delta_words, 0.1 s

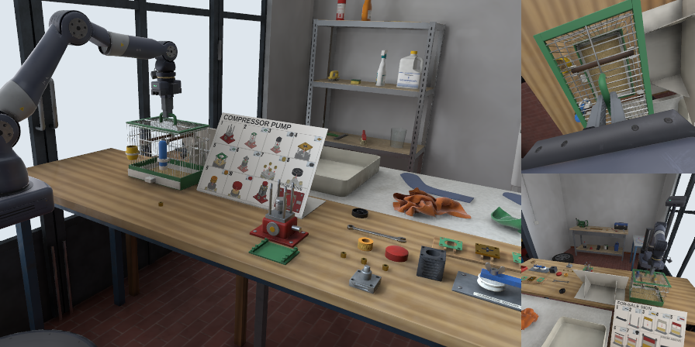R -330 290 1584, 2 100 -2, 52 0 86, 11. Base. Camera 1362, 1 30 95, 100 -4 0

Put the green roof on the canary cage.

R left 2 away 1 tipaway 0 open 15 B500500500
